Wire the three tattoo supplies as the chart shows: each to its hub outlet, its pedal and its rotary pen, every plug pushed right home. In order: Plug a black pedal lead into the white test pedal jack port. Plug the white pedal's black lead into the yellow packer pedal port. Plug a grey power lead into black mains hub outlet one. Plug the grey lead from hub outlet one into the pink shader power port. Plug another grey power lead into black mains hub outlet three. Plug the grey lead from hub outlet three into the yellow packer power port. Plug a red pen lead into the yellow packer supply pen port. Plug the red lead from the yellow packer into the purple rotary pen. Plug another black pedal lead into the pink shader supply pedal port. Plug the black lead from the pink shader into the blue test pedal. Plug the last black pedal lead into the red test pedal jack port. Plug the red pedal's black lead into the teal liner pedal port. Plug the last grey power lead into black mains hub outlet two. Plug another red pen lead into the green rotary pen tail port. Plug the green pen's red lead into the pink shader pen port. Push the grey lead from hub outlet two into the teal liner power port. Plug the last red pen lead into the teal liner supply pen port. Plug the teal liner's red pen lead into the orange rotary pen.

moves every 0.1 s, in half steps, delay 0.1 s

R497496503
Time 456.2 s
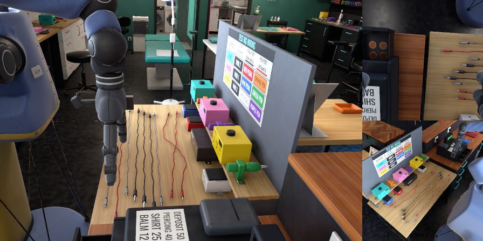C525 R462598401499600500489500599152t500408677i515590678m485590678e359486371

R497496503
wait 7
Rt500501500i500499500m500499500
R499494501t500509500i500491500m500491500e501494504
R499492501t500512500i500488500m500488500e500484511
R497492503t500511499i500489499m500489499e500488508
Rt500508499i500490499m500490499
Rt500506500i500489500m500489500
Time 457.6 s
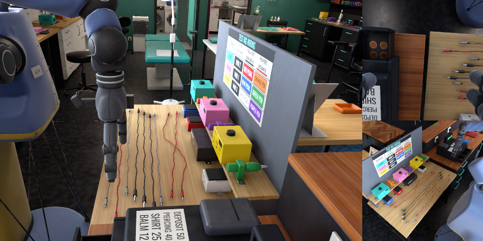C525 R462597401499600500489500599132t500421677i515576678m485576678e359483373

Rt500506500i500488500m500488500
Rt500506500i500488500m500488500
Rt500507500i500488500m500488500
R496494504t500508500i500488500m500488500
R494494506t500509500i500488500m500488500
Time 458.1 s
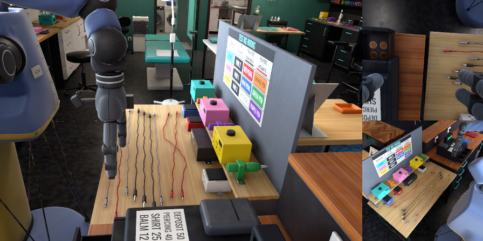C525 R462597401499600500489500599104t500431677i515558678m485558678e359483373

R496494504t500509500i500488497m500488497
Rt500509500i500488491m500488491
Rt500510500i500487485m500487485
Rt500510500i500488486m500488486
Rt500511495i500489491m500489491
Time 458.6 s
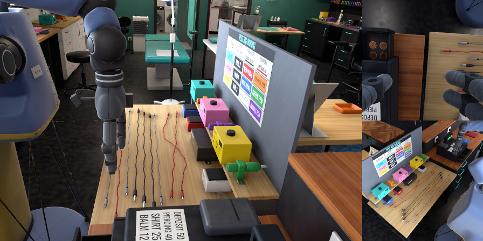C525 R462597401499600500489500599065t500448677i515535664m485535664e358483373

Rt500512489i500490496m500490496
Rt500512485i500490499m500490499
Rt500512487i500495500m500495500
Rt500509492i500495500m500495500
Rt500507497
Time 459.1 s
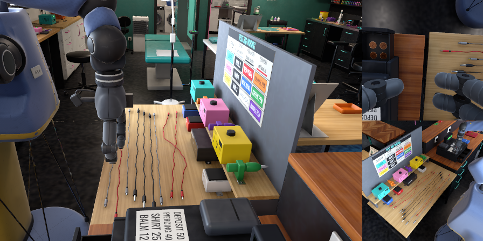C525 R462597401499600500489500599035t500466660i515524660m485524660e358483373

R497498503t500505500i500497500m500497500e504500493
Rt500505500e506498491
Rt500504500i500501500m500501500e507496490
Rt500504499i500498499m500498499e507498490
Rt500504500i500499500m500499500e507496490
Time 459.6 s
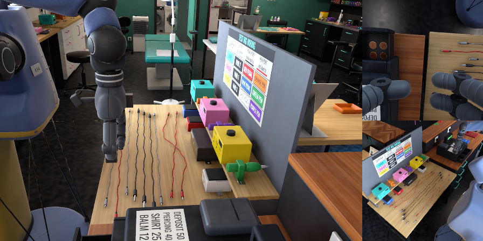C525 R462597401499600500489500599024t500474658i515521660m485521660e359481372

R499498501t500503499i500498499m500498499e508494489
Rt500505497i500495498m500495498e510492487
Rt500501500i500499500m500499500e510492487
Ri500502501m500502501e510492487
Rt500499502e511490486
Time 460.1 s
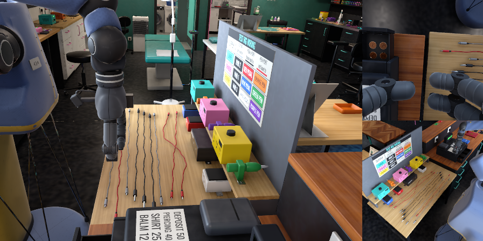C525 R462597401499600500489500599018t500478658i515518659m485518659e362478369

Re512488484
R497498503e512486484
Re512486484
Re512486484
Re512486484
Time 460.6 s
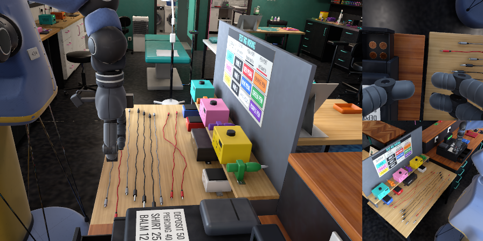C525 R462597401499600500489500599020t500478659i515520660m485520660e365472366

Re514486486
Re514486486
Re514486486
Re514486486
R497496503e514486486
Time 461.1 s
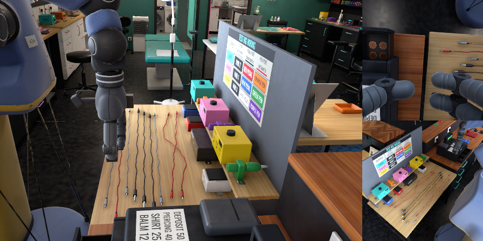C525 R462597401499600500489500599020t500478659i515520660m485520660e369467363

Re514488486
Re514486488
Re514488488
Re514488488
R499496501e514488488
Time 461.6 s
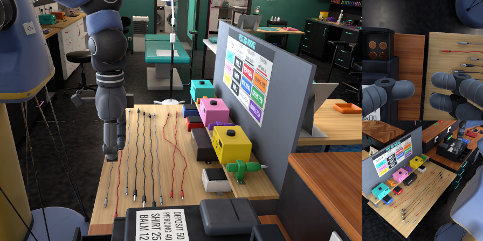C525 R462597401499600500489500599020t500478659i515520660m485520660e373462361

Re513488490
Re513490490
R499496504e513490490
Re513490490
Re511490491
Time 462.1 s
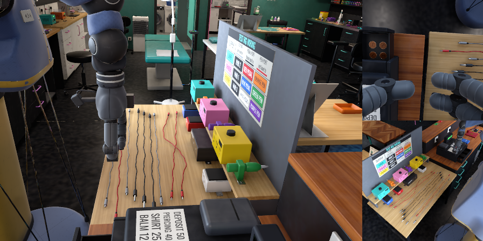C525 R462597401499600500489500599020t500478659i515520660m485520660e377457359

Re510490490
Re511490491
Re511490491
Re507494493
R497494503e506496494
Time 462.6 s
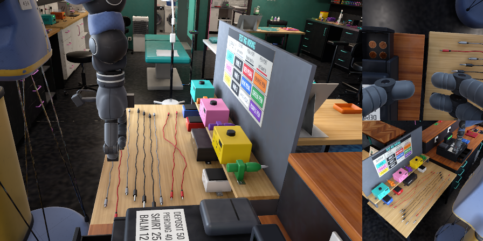C525 R462597401499600500489500599020t500478659i515520660m485520660e380453358

Re503498494
Re504498496
Re504500496
hold
Re501502496
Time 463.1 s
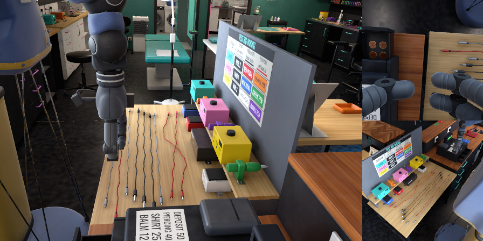C525 R462597401499600500489500599020t500478659i515520660m485520660e382451357

hold
hold
hold
hold
hold
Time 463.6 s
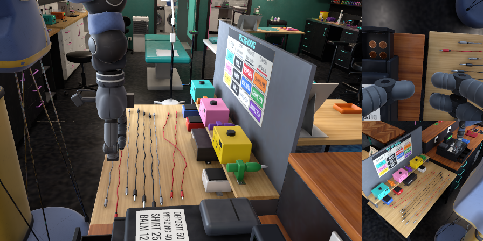C525 R462597401499600500489500599020t500478659i515520660m485520660e382451357

hold
B499506505
B497519518
B494533532
B491545543
B490551549
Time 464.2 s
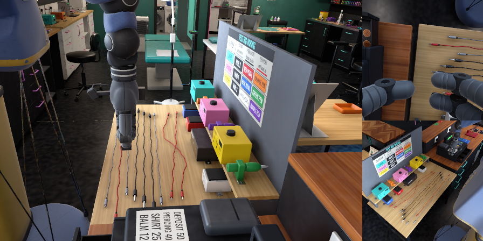C525 R470597426499600500481499598020t500478659i515520660m485520660e394451376

B491551548
B492545542
B494532531
B497516517
hold
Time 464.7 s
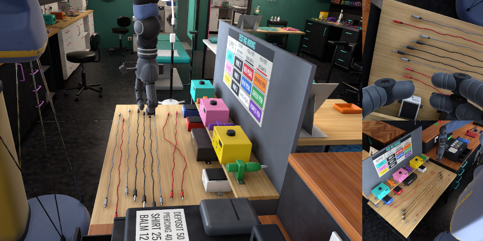C525 R476596466499600499468501595020t500478659i515520660m485521660e407452405

hold
hold
hold
hold
hold
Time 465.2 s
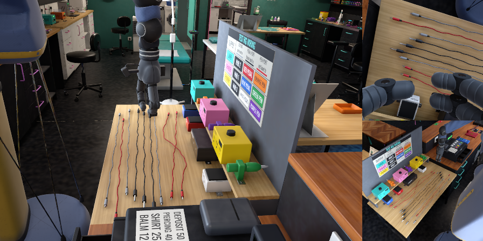C525 R477597466499600500468500595020t500478659i515520660m485521660e408451406

hold
hold
hold
hold
hold
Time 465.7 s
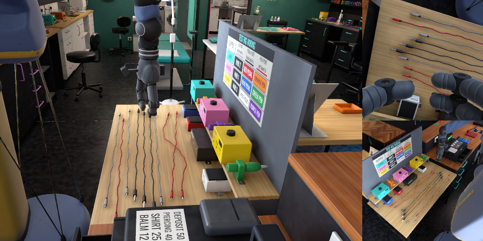C525 R477597466499600500468500595020t500478659i515520660m485520660e408451406

hold
R496496501
R494496500500502500500
R494498497
R494498497500504500500
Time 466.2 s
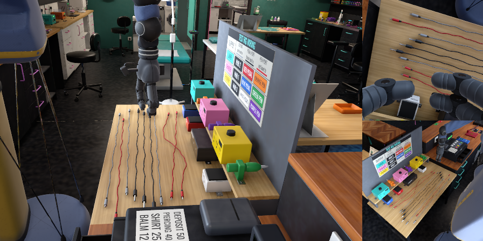C525 R476597465499600500469500595020t500478659i515520660m485521660e407451405

R494498497
R493496496499504499500
R493496496499504499500
R491498494500506500500
R491498494500506500500
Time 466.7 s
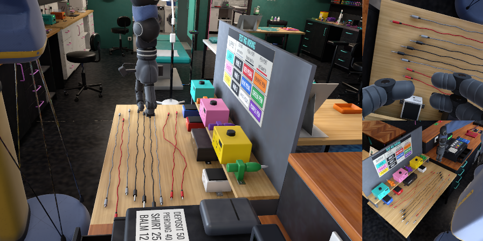C525 R475597463499600500474500596020t500478659i515520660m485520660e406452404

R490498493500506500500
R489498495500506500500
R489500495500508500500
R489500495501508499500e484514488
R487500493500508500500e484518485
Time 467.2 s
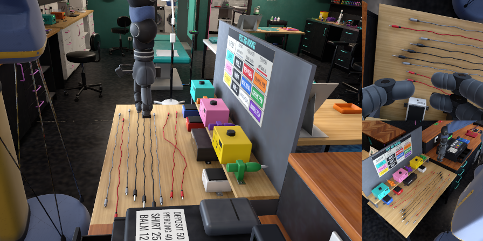C525 R473597462500600500479500598020t500478659i515520660m485520660e402453402

R487500493500508500500e487518487
R487502493500510500500e489516489
R487502493500510500500e486514489
R484502493500510500500e486514489
R486502495500510500500e484516488
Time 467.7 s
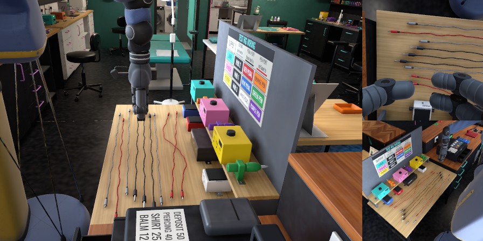C525 R470599459500600501489499599020t500478659i515520660m485520660e398456399

R486502495500510500500e483516486
R483504495501510501500e484520488
R484504496501512501500e483516486
R484506499500512500500e487522487
R484506499500512500500e489524489
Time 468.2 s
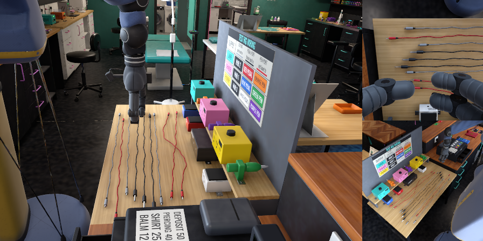C525 R467600458499600502498498600020t500478659i515520660m485521660e394460396

R483506500501512501500e484520488
R483508500501512501500e486520489
R482508502501512501500e484520488
R483508503501512501500e489524489
R483510506501512501500e489526489
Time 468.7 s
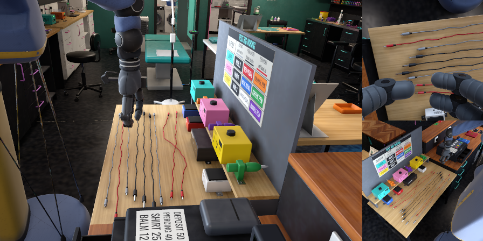C525 R463603458499600504510497599020t500478659i515520660m485521660e391465393

R483510506501512501500e490526490
R485510507501512501500e490524490
R485510510503512500500e489524492
R483512512503512500500e490526493
R483510512501512501500e494526494
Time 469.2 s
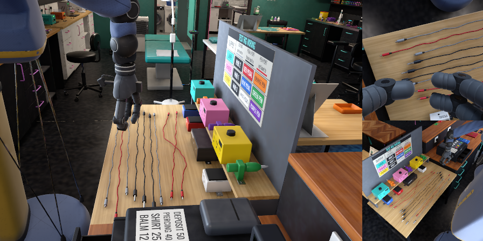C525 R459607459498600506521495598020t500478659i515520660m485520660e388471391

R485510513501510501500e494526494
R485512516501510501500e493526493
R485510519503512503500e499526496
R485510519503512503500e499524496
R488512519501510501500e500526497
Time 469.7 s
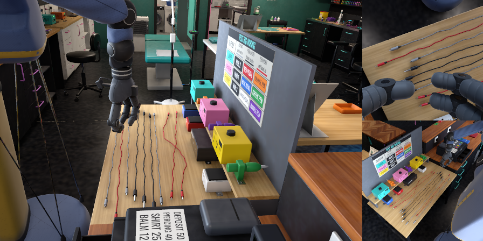C525 R456610463497600508531493595020t500478659i515520660m485521660e387478390

R486512520501510501500e496528496
R488510521503510503500e501524499
R488508521503510503500e501522499
R489510523501510501500e506522500
R489510526501510501500e506524500
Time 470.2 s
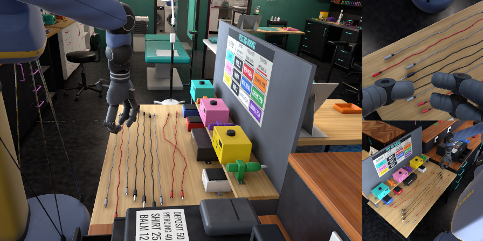C525 R453614469496599510540492591020t500478659i515520660m485520660e387485389

R489508526501510501500e504524501
R489508526501508501500e504526501
R489508526501508501500
R493504527501508501500
R492508526500508503500
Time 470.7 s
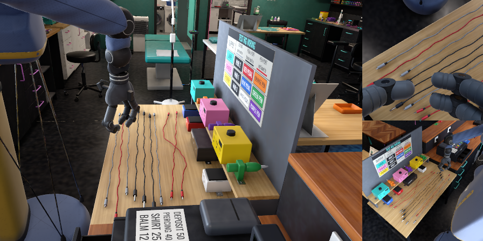C525 R451617475496599512548492587020t500478659i515520660m485521660e390491390

R495504526500508503500
R493504527501508501500
R493504527501508501500
R493502524499506501500
R493500524499506501500
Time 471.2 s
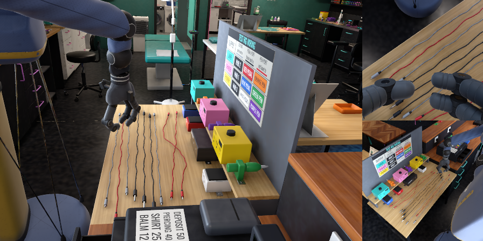C525 R450619482495599512554493584020t500478659i515520660m485521660e394496391

R495500526500506500500
R496500524500506500500
R498500523499506501500
R498500523499506501500e514510505
R498498523500506500500e514506505
